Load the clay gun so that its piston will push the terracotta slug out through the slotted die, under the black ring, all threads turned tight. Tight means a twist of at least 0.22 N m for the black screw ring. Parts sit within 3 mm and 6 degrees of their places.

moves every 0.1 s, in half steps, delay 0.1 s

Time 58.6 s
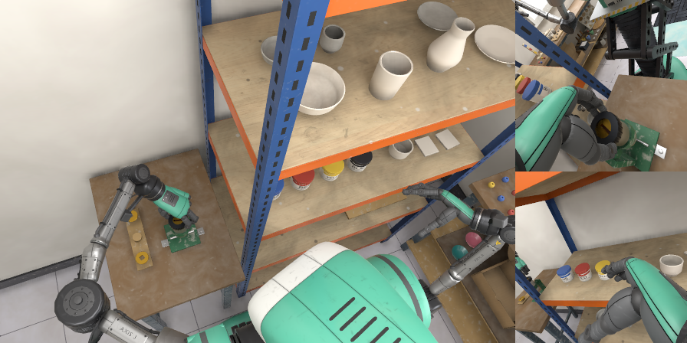C562 R624731344417555490481489598096t515488623i521606624m504606625r487607622l472604602e637778294 L463772352500600501415499553051t515487624i524422625m506421626r490457556l478458550e429716290

L502496501497594501500t500499500i500499500m500500501
L502496501497566501500t500501500m500499500
L502498501497534501500t499501500i500499500m500498500
Lt499501500i500498500m500498499
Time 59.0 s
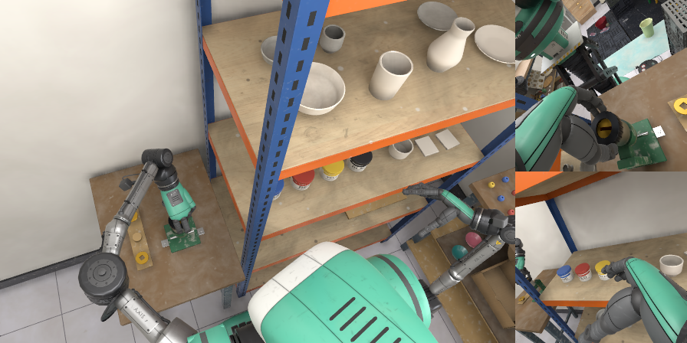C562 R624731344417555490481489598096t515488623i521606624m504606625r487607622l472604602e637778294 L463772352501600501458500591054t516490624i524421625m506420626r490457556l478458550e435715298

Lt499502500i500497500m500497500
Lt499506500i500492500m500493500r500501504l501502503
Li500494500m500494500l500501503
Lt500502500r500502506l501502506
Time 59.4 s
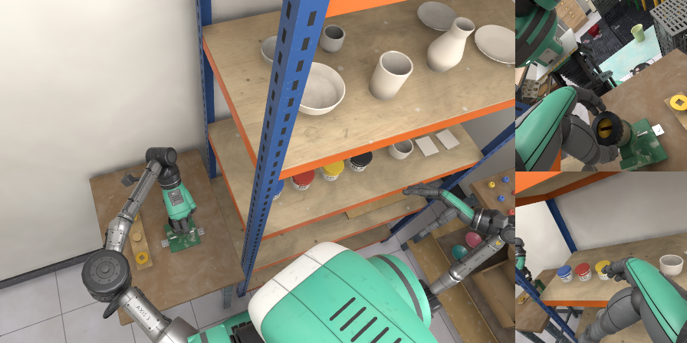C562 R624731344417555490481489598096t515488623i521606624m504606625r487607622l472604602e637778294 L463772352500600500459500591066t515495625i524414625m506413626r490458559l478459553e435715298

L500500500500490500500m500499500r500501504l500501503
L500500500500474500500t500499500r500500504
L501502498500446500500r500499503l500500502
L501500498500418500500r500500502e464502452
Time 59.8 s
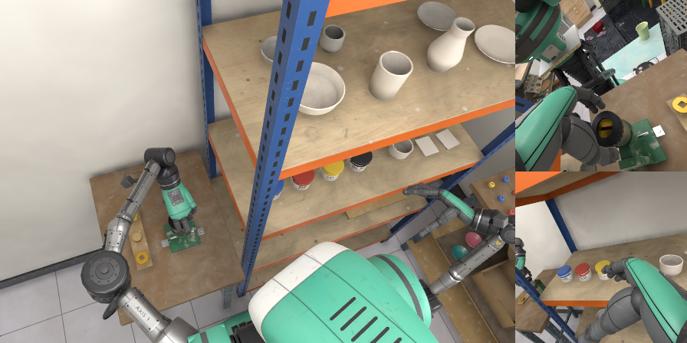C562 R624731344417555490481489598096t515488623i521606624m504606625r487607622l472604602e637778294 L463772353500600500443500582067t515494625i524413625m506412626r490459564l478460556e433716296

L500500500500398500500r500500502
L500498500500392500500r500501501l501500502e453498421
L500498500501390498500r500501501
L500498500501390498500
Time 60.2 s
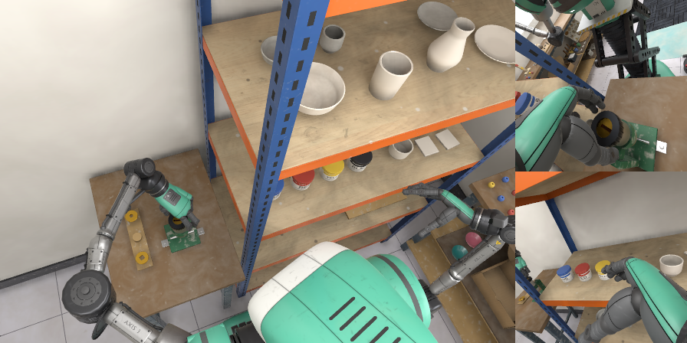C562 R624731344417555490481489597096t515488623i521606624m504606625r487607622l472604602e637778294 L463772353499600500405499531067t515494625i524413625m506412626r490460566l478461559e424716281

L500500500501390498500e465496407
L500498500500390500500
L502498501502394501500
L502498501503400499500
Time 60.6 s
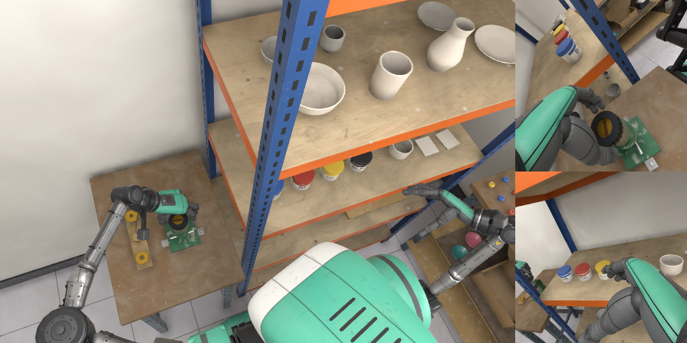C562 R624731344417555490481489598096t515488623i521606624m504606625r487607622l472604602e637778294 L463772353499600499415499448067t515494625i524413625m506412626r490460566l479461559e419715263

L502500501503406499500e493488445
L500500500501410498500
L501498503501412498500
L501500503500410500500
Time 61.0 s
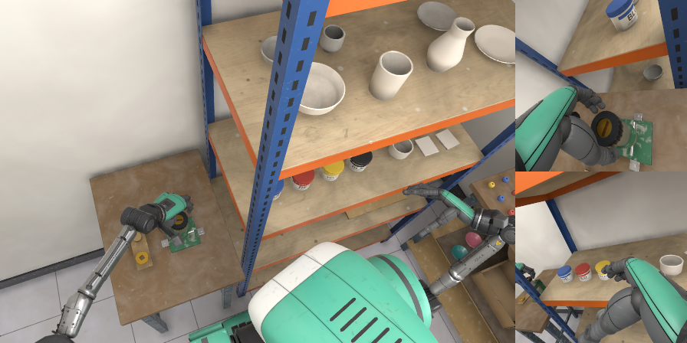C562 R624731344417555490481489597096t515488623i521606624m504606625r487607622l472604602e637778294 L464772353500600500456500410067t515494625i524413625m506412626r490460566l479461559e418713255

L499500502500408500500
L499500502500404500500
L497500501500398500500
L497498503499392502500
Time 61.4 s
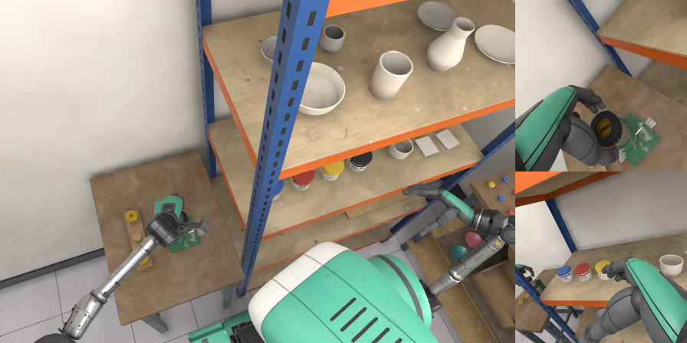C562 R624731344417555490481489597096t515488623i521606624m504606625r487607622l472604602e637778294 L464772353501600500530500404067t515494625i524413625m506412626r490460566l479461559e418712261

L499500502499390502500
L499500502497392501500t500495500i500505500m500505500
L500500500497394501500e538496599
L500498500497404501500i500505500m500505500
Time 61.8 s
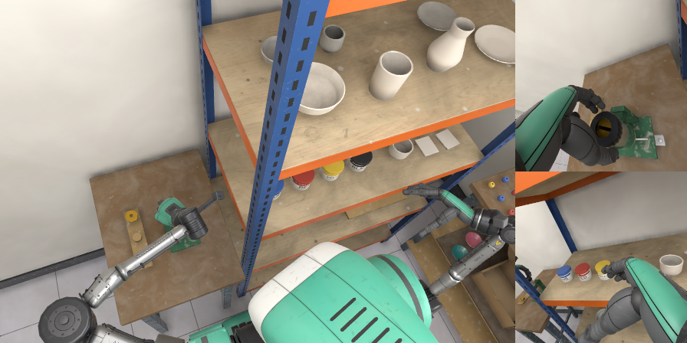C562 R624731344417555490481489598096t515488623i521606624m504606625r487607622l472604602e637778294 L463772353501600501587500451059t515491625i524417625m506416626r490460566l479461559e424711281

L501500498497422501500t500496500i500505500m500505500e535496565
L501500498497448501500t500496500i500505500m500505500
L499500497497474501500t500496500i500505500m500501500e515490521
Lt501497500i499501500m500502499
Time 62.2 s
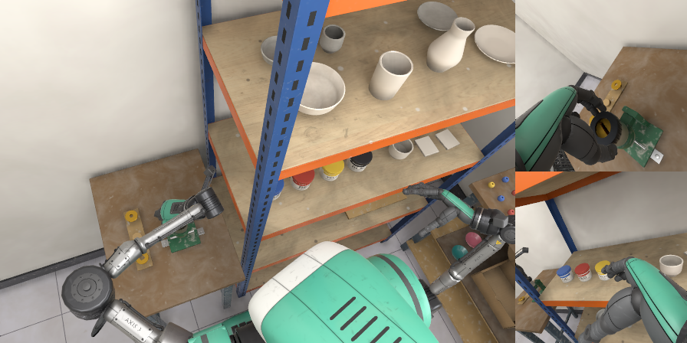C562 R624731344417555490481489598096t515488623i521606624m504606625r487607622l472604602e637778294 L463772354500600501599500488054t515489625i524421625m506419626r490460566l479461559e430710290

Lt501491499i499504499m500505498r500499498l500500498
L501500498500508500500t501484498i499507499m500508498r500500497e498492495
L501500498500524500500t501483498i499508499m500509498r500500497l501500497e492484483
L500498500500552500500t501482498i499510499m500510498r500500497
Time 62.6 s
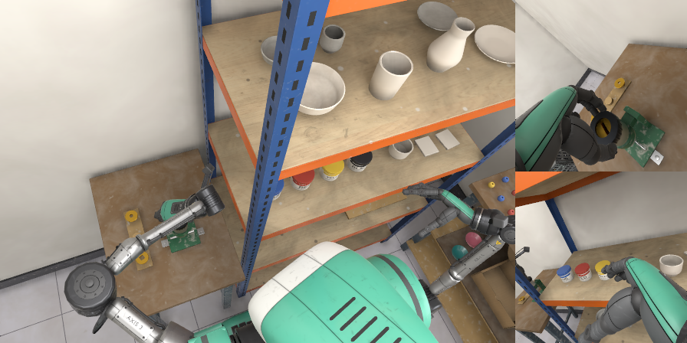C562 R624731344417555490481489598096t515488623i521606624m504606625r487607622l472604602e637778294 L463772353500600500599500486051t515487624i524421625m506420625r490460564l479460558e429708289

L500500500500584500500r500500497l501499498
L500498500500608500500r500500497l500500498
L500498500502616501500t500482497r500500497l500500498
L500498500502616501500
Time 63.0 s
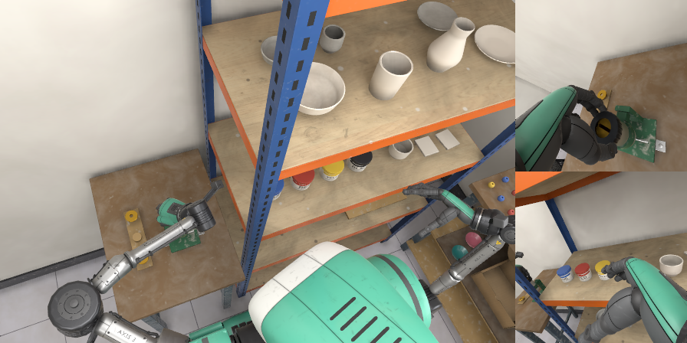C562 R624731344417555490481489597096t515488623i521606624m504606625r487607622l472604602e637778294 L463772353500600499565500424051t516488625i524423625m506421625r490460560l479460554e421710272

L501500498500614500500r500499497l500499498
L501498498501610498500e487514423
L500498500501602498500
L498498499501594498500r500499499l500499498
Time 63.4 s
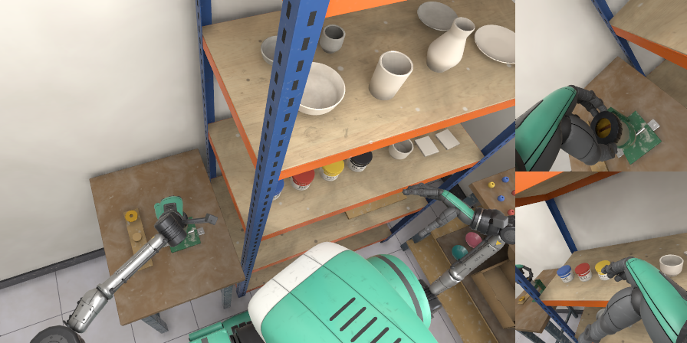C562 R624731344417555490481489597096t515488623i521606624m504606625r487607622l472604602e637778294 L464772353499600499501499400051t516487624i524422625m506421625r490459557l479459552e418713257

L498498499501590498500
L500498500501588498500
L500498500501588498500t499482498r499499499e503500529
L500498500501592498500
